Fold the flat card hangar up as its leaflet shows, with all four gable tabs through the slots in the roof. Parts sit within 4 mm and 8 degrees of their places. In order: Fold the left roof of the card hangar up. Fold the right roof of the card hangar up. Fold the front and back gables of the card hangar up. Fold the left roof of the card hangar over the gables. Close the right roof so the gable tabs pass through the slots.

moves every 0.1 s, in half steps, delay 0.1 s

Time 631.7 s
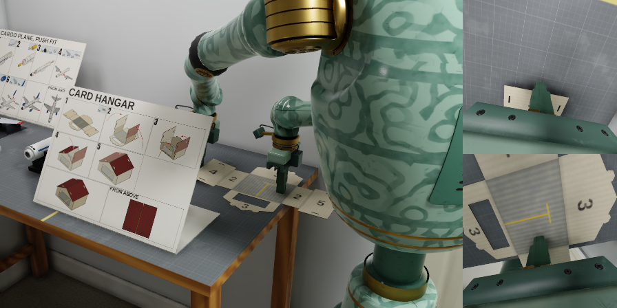C524 R542656540500600500548500588000e608584517 L484653570491599504548501588000e495558508

hold
hold
hold
hold
L497500503
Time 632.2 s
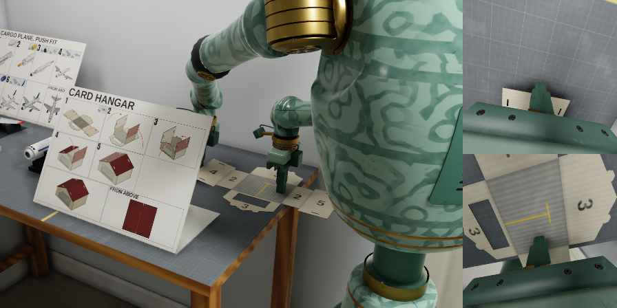C524 R542656540500600500548500588000e608584517 L484654570490599505548500588000e495559508

hold
hold
hold
L504500500499500497500
L510500497498500495500
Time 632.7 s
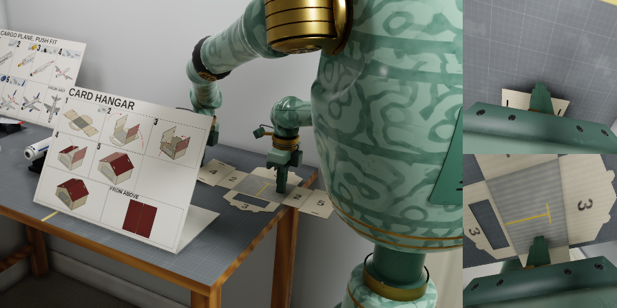C524 R542656540500600500548500588000e608584517 L484654571490599505548500588000e496559508

L510490495496500494500
L511478494496500494500
L519472490495500492500
L525470486494500487500
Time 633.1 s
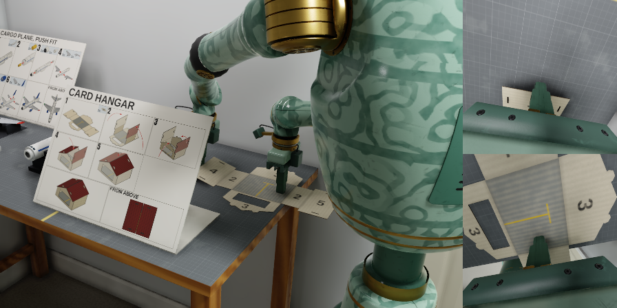C524 R542656540500600500548500588000e608584517 L485652570493600504548500588000e494557508

L535470481492502482500
L544472476489502479500
L552474471486502475500e482482495
L554474472484500475500
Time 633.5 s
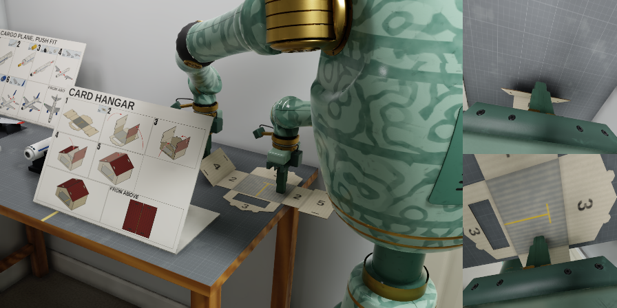C524 R542656540500600500548500588000e608584517 L491644567504600499548499588000e488552506

L554468472483500472500
L559464469482500469500
L560468467487500473500
L562478466490500481500
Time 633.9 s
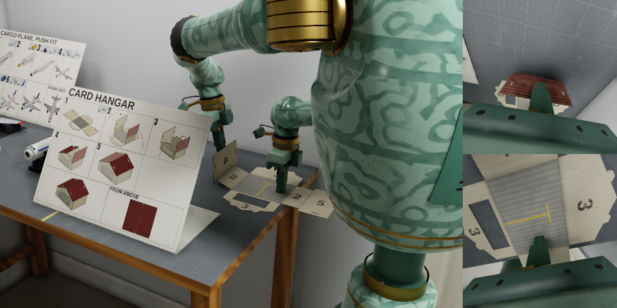C524 R542656540500600500548500588000e608584517 L502638561523597487548500588000e485549505

L562492466494500489500
L556496470497500497500e489486496
L535478481501500503500e485468499
L512450492505500508500
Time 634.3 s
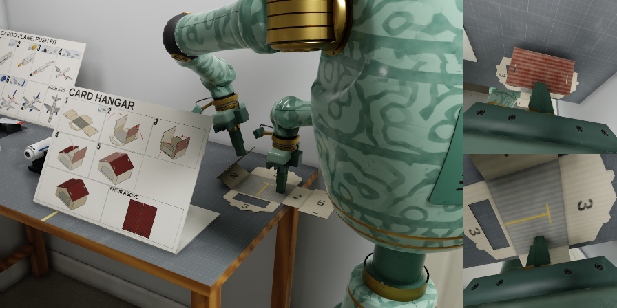C524 R542656540500600500548500588000e608584517 L515635554531594483548500588000e481547503

L498430499508500514500
L496428500507500516500
L497452503
L497484501501500503500
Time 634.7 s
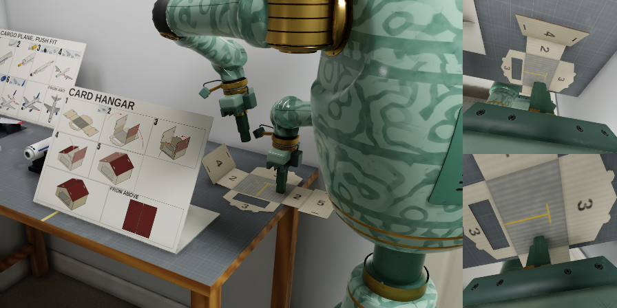C524 R542656540500600500548500588000e608584517 L517623553522597488548500588000e477536502

hold
L500500500
L497500503499500502500
L475506516502500505500
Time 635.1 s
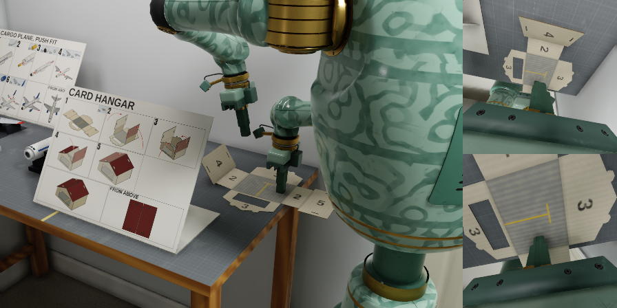C524 R542656540500600500548500588000e608584517 L516621553521597489548500588000e476534502

L448512529505500510500
L421520542508500514500
L410526551510500519500
L404540553513500522500e521522517
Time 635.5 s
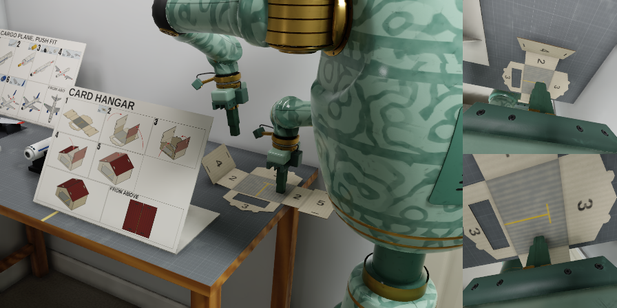C524 R542656540500600500548500588000e608584517 L507623558515599492548500588000e477536503

L415556547513500522500
L443580531511500517500
L473598515506500511500
L494592504
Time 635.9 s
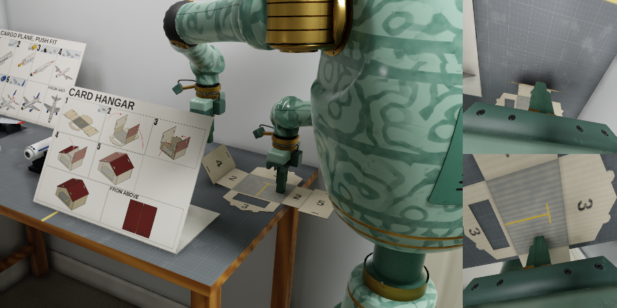C524 R541656540500600500548500588000e608584517 L490634567502600499548500588000e483544506

L507576498500500500500
L521546491495500490500
L532524484491500479500
L540506481488500476500
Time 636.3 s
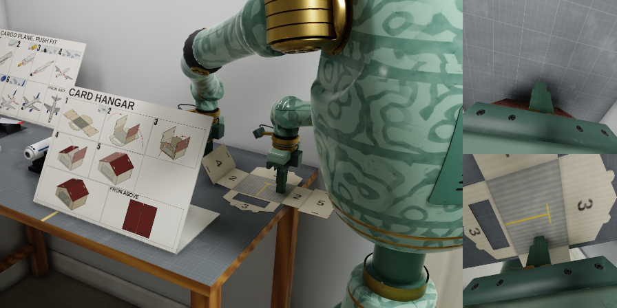C524 R541656540500600500548500588000e608584517 L491650567503600498548501588000e492557507

L545498477488500476500
L537484482490500481500
L525474486493500484500
L524466488492500486500e478476496
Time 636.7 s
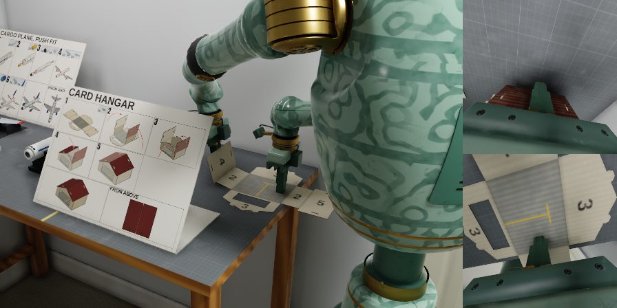C524 R541656540500600500548500588000e608584517 L499649563518598489548500588000e493559507

L527462485492500486500
L535466481492500486500
L538472478492500486500
L543482478
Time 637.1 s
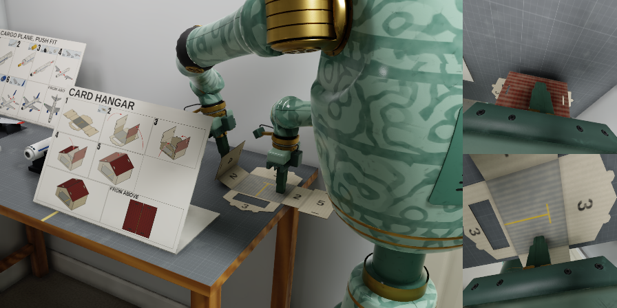C524 R541656540500600500548500588000e608584517 L505642560528595485548500588000e487554505

L545482479
L535458481501500503500
L522430487505500508500e461436489
L514412492508500514500
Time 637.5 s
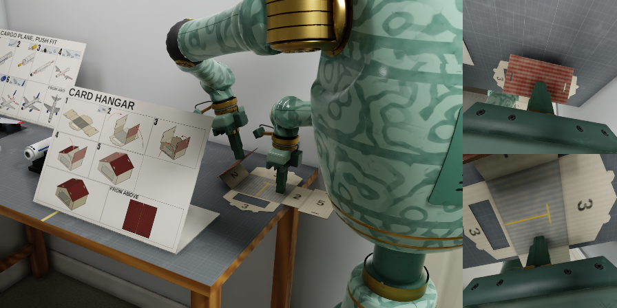C524 R541656540500600500548500588000e608584517 L514637555530594484548500588000e482550503

L511414494507500516500
L506444496
hold
hold
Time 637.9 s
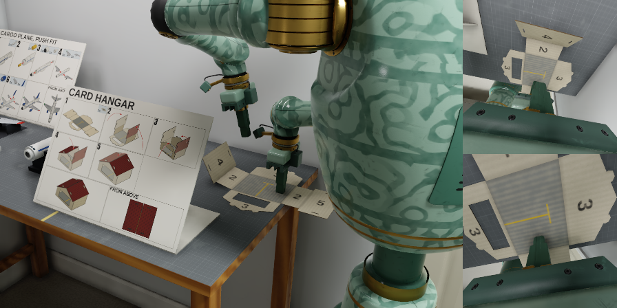C524 R541656540500600500548500588000e608584517 L517621553521597489548500588000e476536502

hold
L478502513502500505500
L454506525505500510500
L433512534508500514500
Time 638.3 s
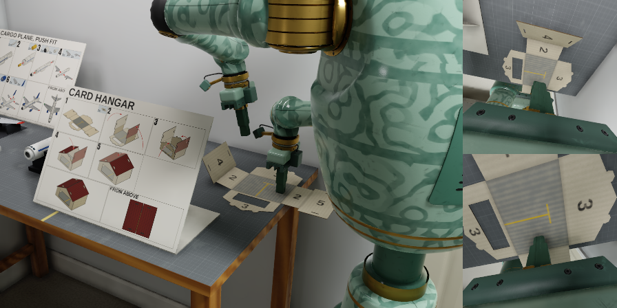C524 R541656540500600500548500588000e608584517 L515621554520597489548500588000e476536502

L420518542509500516500
L414526544510500519500e513510510
L420536542512500520500
L441556531509500516500
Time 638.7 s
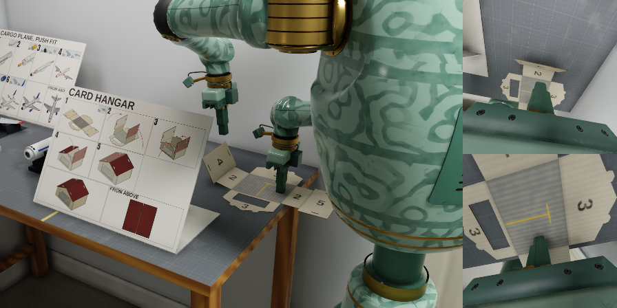C524 R541656540500600500548500588000e608584517 L499624563509599495548500588000e478538503

L460578519505500510500
L486590509503500503500
L501592503501500498500
L507580498
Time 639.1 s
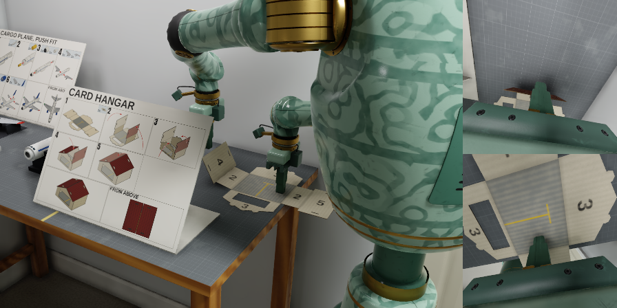C524 R541656540500600500548500588000e608584517 L491639567503600498548500588000e485549506

L510562495500500496500
L524544488496500488500
L538532480490500481500
L540518479490500481500
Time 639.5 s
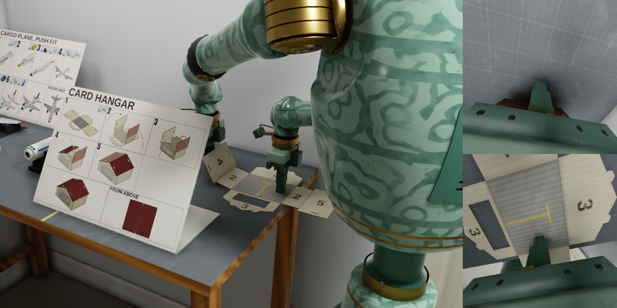C524 R541656540500600500548500588000e608584517 L493652566508600496548500588000e494560507

L535508481492500486500
L527502487495500490500
L521500489497500492500
L516498493498500495500
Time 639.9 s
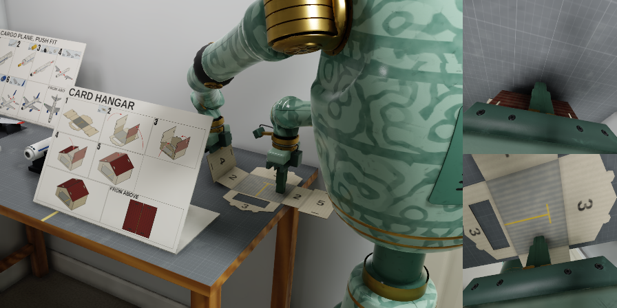C524 R541656540500600500548500588000e608584517 L500655562518598490548500588000e497563506

L508496495498500495500
L505490498496500494500
L507484498495500492500
L510480497495500492500
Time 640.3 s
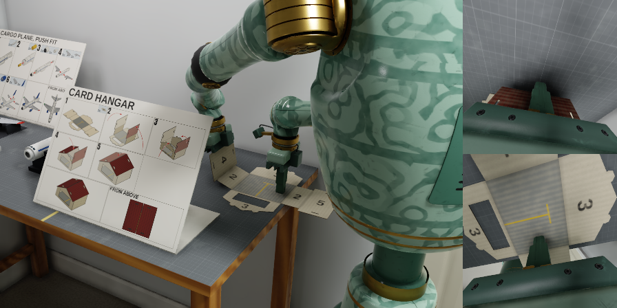C524 R541656540500600500548500588000e608584517 L502654561522597488548500588000e496563506

L511476494497500492500
L516474491495500492500e477480498
L520476488495500490500
L527480487495500492500
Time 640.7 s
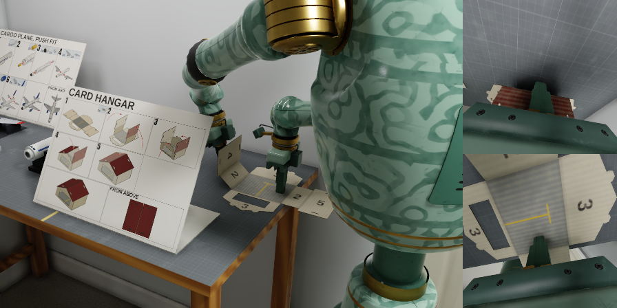C524 R541656540500600500548500588000e608584517 L505649560528595485548500588000e493560506

L530482484
L532488483
L528494483
L516496491
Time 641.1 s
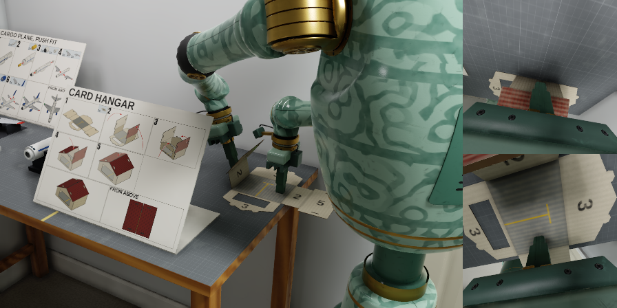C524 R541656540500600500548500588000e608584517 L511645556531594483548500588000e488557504

L505492498
L500474500500500500500
L498454499501500503500
L503434497504500506500
